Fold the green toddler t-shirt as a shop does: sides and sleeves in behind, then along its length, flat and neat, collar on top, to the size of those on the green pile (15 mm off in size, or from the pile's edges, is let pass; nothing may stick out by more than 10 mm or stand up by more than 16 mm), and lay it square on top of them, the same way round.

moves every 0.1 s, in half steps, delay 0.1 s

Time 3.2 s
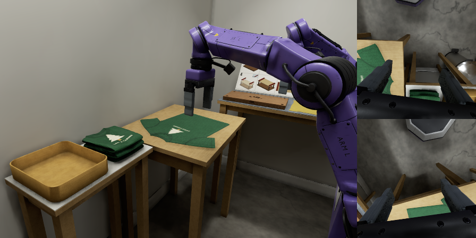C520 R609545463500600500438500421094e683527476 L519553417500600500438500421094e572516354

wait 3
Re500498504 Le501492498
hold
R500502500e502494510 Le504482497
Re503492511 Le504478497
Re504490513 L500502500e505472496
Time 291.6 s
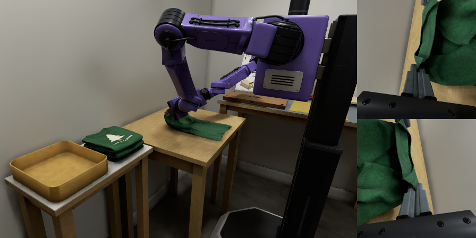C520 R507586538414550503452417528004e620526579 L489587509454550573548583473004e496493420

R480508512488498476500 L483508511487500477500
R477512513485498472500 L480510512484500474500
R477512515483498471500 L479512514483500471500
R477512513483500471500 L477512515484500469500
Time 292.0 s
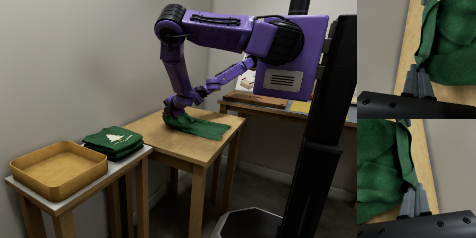C520 R504588540420561498442425533004e615522580 L487588510460560569557575467004e497490421

R477512513484500469500 L479514514484500469500
R477512513484500469500 L479512514484500469500
R479512514484500469500 L480514512484500469500
R479512514483500468500e446458488 L480514512483500468500
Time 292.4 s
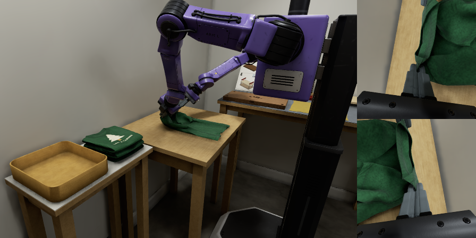C520 R501590542431572492431438539004e607515580 L483591513471572563569561461004e498487424

R479514514483500468500e449466485 L480514512483500468500
R479514514483500468500 L480516512483500471500
R480516512484500469500 L480516512483498471500
R481516510483500471500 L483516511483500471500
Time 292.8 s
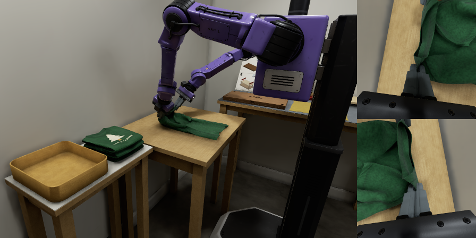C520 R498593545444582485422455544004e599509578 L480594514484581556578545456004e502482433

R484518510483500471500 L485516512484500469500
R485518508482500470500 L486516511484500469500
R486520506482500470500 L488518510484500469500
R486520506483500471500 L488520510483500471500
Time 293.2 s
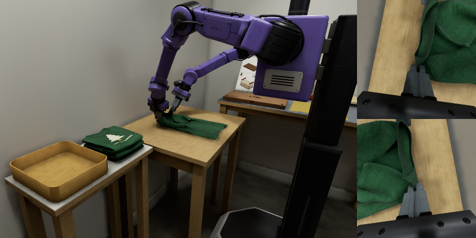C520 R495596547458588478416472547004e593510575 L477596516498587548584528453004e508483444

R489520503485500472500 L492520507482500473500
R491516504486500475500 L493518505485500477500
R494514503489500478500 L494516503488500480500
R495510502492500485500 L495512502492500485500
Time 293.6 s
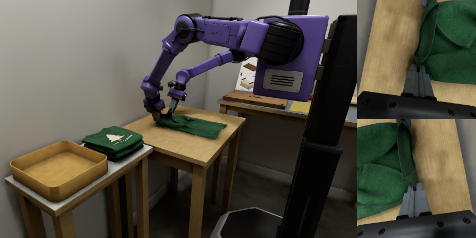C520 R493599548471591470413489549004e586513570 L476599518511591540587511451004e511490450

R497506501496500491500
L500504500
hold
hold
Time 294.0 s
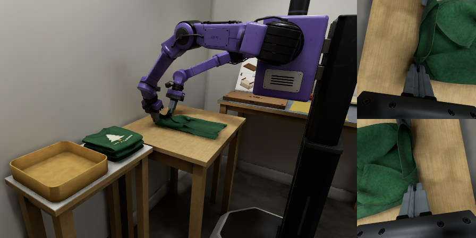C520 R493600548476591467413495549004e582515567 L475601518516591538587506451004e511496451

hold
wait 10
R491500504501500503540 L491498504501500503540
R481500510502500505540 L481498510502500505540
R473498513503500508531 L472498515503500506534
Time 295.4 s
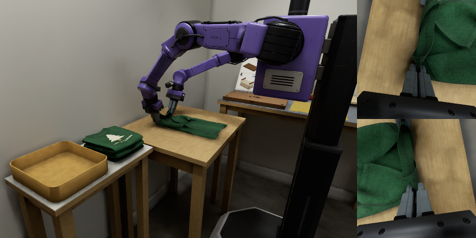C520 R492600548476591467413494549024e582515566 L475601518515591538587506451021e511496451

R469498516504500509500 L469498516504500509500
R467496517506500510500 L468498517506500510500
R469496516506500510500 L471498517506500510500
R478498511 L478498511
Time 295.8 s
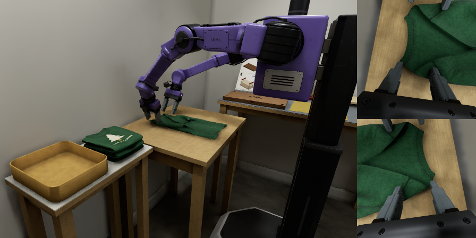C520 R488600551472591469413490549055e580516565 L471600520512591540587510451055e511499451

hold
R495500504
hold
hold
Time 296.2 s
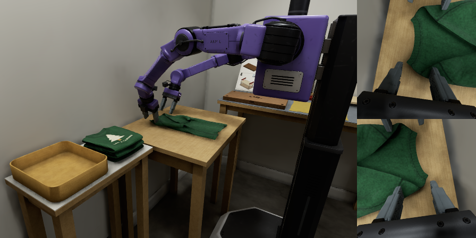C520 R485599552469590471414486548055e579517563 L468600522509590542586514451055e511501451

hold
R501490498499504497496 L500488500498500499496
R503478499498508495500 L499476497498498499500
R504464500498514490496 L501460494497496496500
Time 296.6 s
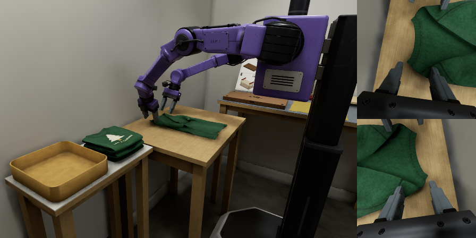C520 R485599552469591471414487549051e579516563 L468600522509591542586513452051e511500451

R506456501497518487500 L502452488496492495496
R508460497497526485496 L504452484495492493500
R512472495498532483500 L504460479493490492496
R514484489498536483496 L507468477493490492500
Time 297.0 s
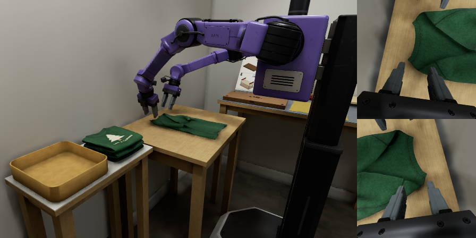C520 R486593552472592472419493559043e579512565 L468593520510591540588510454043e511494451

R516490486498538481500 L509474473493490492496
R517492480498538481497 L513478471493490492500
R519494476498540481500 L514480469493490492497
R521494473500540482500 L515484467493490492500
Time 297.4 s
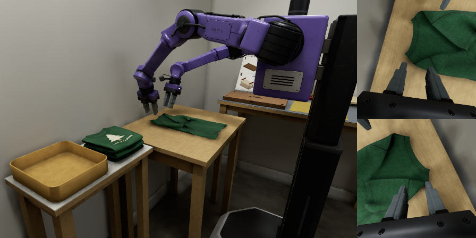C520 R489591550476594477433501574036e580508566 L470589516512592537591505459036e512487450

R523496469500540482500 L516486465493490492500
R525496465499540484500 L517488464495490493500
R526498464498540483500 L517488464495490493500
R526498464498540483500 L518490464493490492500
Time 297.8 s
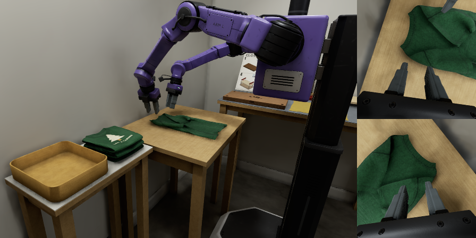C520 R492590545481596481451507587036e579505566 L472586511513593535593500464036e512482449

R526498464498538481500 L518490464492490494500
R525498465498538481500 L520494465492492494500
R526498464498540481500 L517494466493490492500
R525500465500540482500 L517496468495490493500
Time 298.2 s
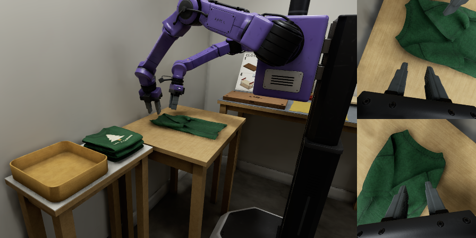C520 R496590539486598483471512595036e578502565 L475585505515594532595495469036e513477447

R522500466499540484500 L516496470495488493500
R520502470503540486500 L516498470494488495500
R517504471504540488500 L514498469493486496500
R516508472507542490500 L513500471490484497500
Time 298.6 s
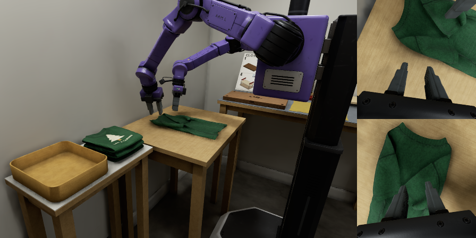C520 R499590534491599486494513599036e577501564 L477584500516594530597491476036e513473446

R517512471507542490500 L513500471490484497500
R517516471509542491500 L513500471492482498500
R516520470509542491500 L512500472492482498500
R515522472509542491500 L514500473492482498500
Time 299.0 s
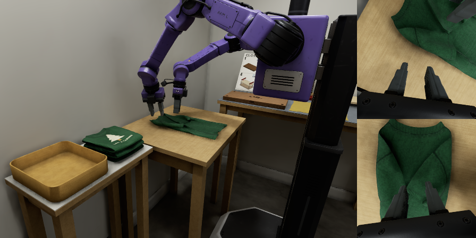C520 R502592529494599492517509598036e575499562 L479585496515595527598489485036e515470446

R515524472509542491500 L514500473492484498500
R514524473509538491500 L513500475492484498500
R511522474506534492500 L509500478494486499500
R508518480505528494500 L509500482494488499500
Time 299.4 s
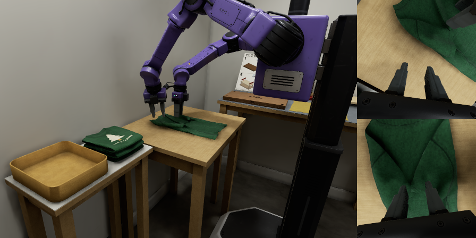C520 R504596525498600498538503592036e572500558 L481585492513596524599488495036e517467446

R507514486505522496500 L506500488
R505510491
L502500496498498499500
hold
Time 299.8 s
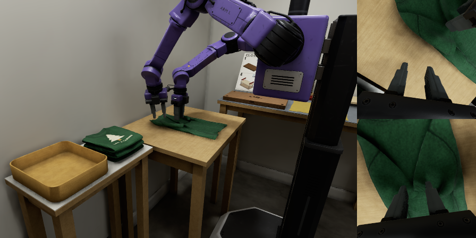C520 R505598523500600500549500587036e570501555 L482585490513597523599487499036e518466447

hold
hold
R500502500500504500496
R499504502500508500500
R497506505500512500500
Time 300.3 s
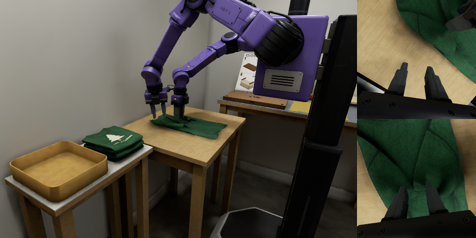C520 R505598522500600500549500587036e569501555 L482585489513597522599487500036e518466447

R495510509500518500500
R495512509500522500500
R495516509500526500500
R496518507500524500500
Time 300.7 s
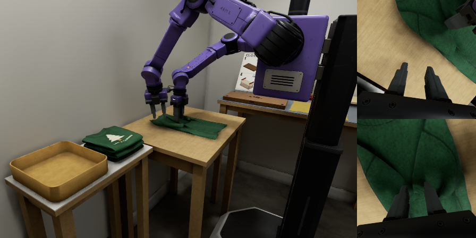C520 R504600523500600500557500582032e569502555 L482585489513597522599487499036e518466447

R498518504500518500500
R499518502500512500500
R500516500500508500500
R500514500500506500500
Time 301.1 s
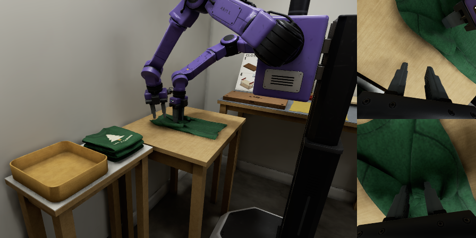C520 R504603524500600500565500576032e569505554 L482585489513597522599487499036e518466447

R500512500
hold
hold
hold
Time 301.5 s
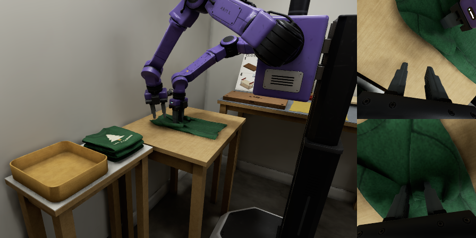C520 R504605524500600500567500574032e569506554 L482585489513597522599487499036e518466447

hold
R500500500500500500497
hold
R500500500500500500497
hold
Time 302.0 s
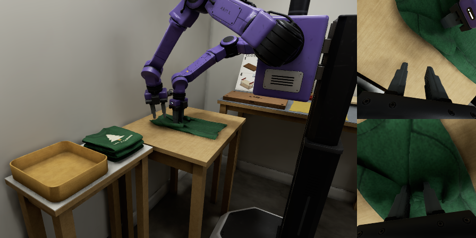C520 R504605524500600500567500574029e569506554 L482585489513597522599487499036e518466447

R500500500500500500497
hold
R500500500500500500497
hold
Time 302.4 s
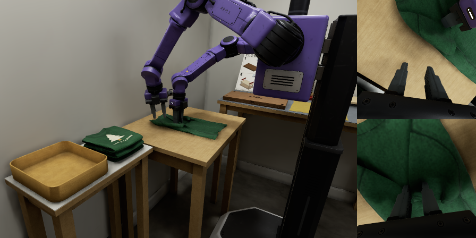C520 R504605524500600500567500574024e569506554 L482585489513597522599487499036e518466447

R500500500500500500497
hold
R500500500500500500497
hold
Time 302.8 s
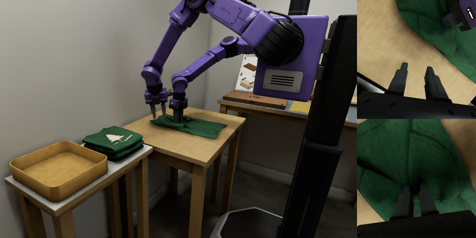C520 R504605524500600500567500574018e569506554 L482585489513597522599487499036e518466447

R500500500500500500497
hold
R500500500500500500497
hold
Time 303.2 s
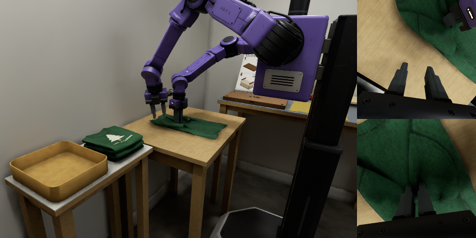C520 R504605524500600500567500574012e569506554 L482585489513597522599487499036e518466447

R501500498500500500497
hold
hold
R500500500
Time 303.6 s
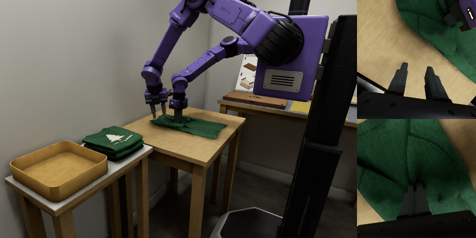C520 R504605524500600500567500574003e569506554 L482585489513597522599487499036e518466447

R500500500500500500497
hold
hold
R502500501500500500507
R500498500 L500498500500502500496
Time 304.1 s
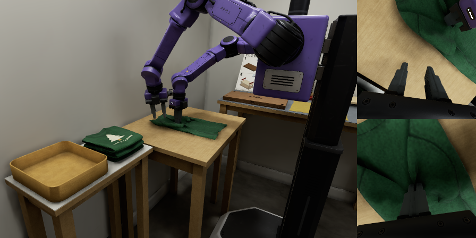C520 R504605524500600500567500574003e569506554 L482585489513597522599487499036e518466447

R499494502 L500498500501506503500
R499486502 L500498500501512503500
R498478504 L500500500502520505500
R497470505 L500500500501526507500
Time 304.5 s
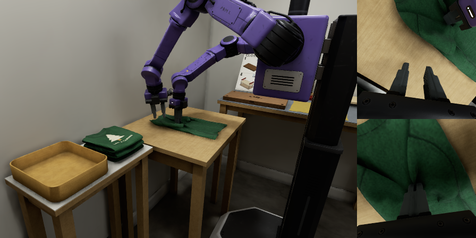C520 R504604524500600500567500574003e569506554 L482584489513597522599488497032e518466447

R494464508e501472503 L500500500503532508500
R494462511497500501500 L500500500502536510500
R493460514495498504500 L500500500502538510500
R494460520493498505500 L502502501502540510500
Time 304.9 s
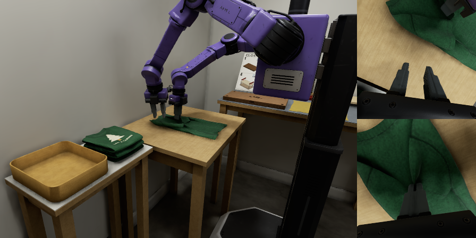C520 R503599525500600500567500574003e569502555 L482584490512597521598492481032e518466446

R496458525489496508500 L504500502502540510500
R500458531487496507500 L504500505500540509500
R501460537485496508500 L505500507500540509500
R503462542485496508500 L504502509499540511500
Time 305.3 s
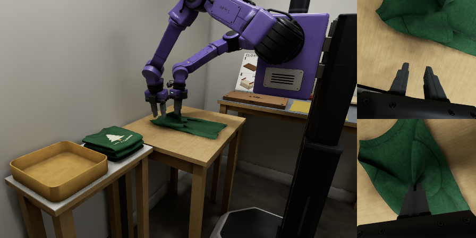C520 R502593529497600495566506575003e573499560 L482585490511597520592497460032e517466446

R506466546485494508500 L506502510499540511500
R506470546486494509500 L506502510499540511500
R508474545486494509500 L507502513500540509500
R508478545486494511500 L508504515500538509500
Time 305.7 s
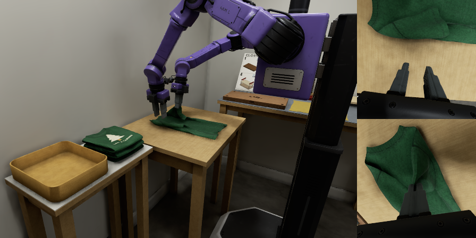C520 R503587536492599487564515576003e580497566 L483585491510598517581502441032e518466447

R509480548484492510500 L510504519498538508500
R511482548484492510500 L512506524498540508500
R512484551483492511500 L515506528498540508500
R515486550483492511500 L516506531497540510500
